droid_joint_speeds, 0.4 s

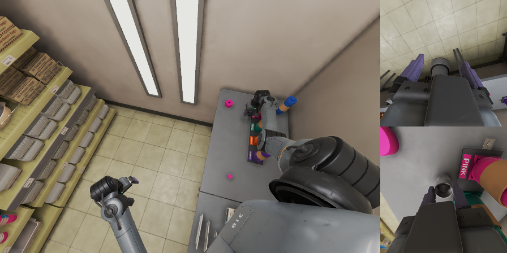R joints 6 25 61 51 -23 -75 5, 255 -708 888, 0 0 -100, -72 -70 0, 45. L joints 2 1 -13 101 5 -102 8, 432 167 1009, 0 0 -100, 0 -100 0, 94. Torso joints 666. Base. Head -46 65. Camera 202 -43 1777, 29 -30 -91, -72 -70 0

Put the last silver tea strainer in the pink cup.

[-0.04, -0.08, 0.07, 0.20, -0.05, -0.05, 0.01, 0.56, 0.00, 0.00, 0.00, 0.00, 0.00, 0.00, 0.00, 0.00, 0.000, 0.000, 0.000, 0.000, 0.00, 0.00]
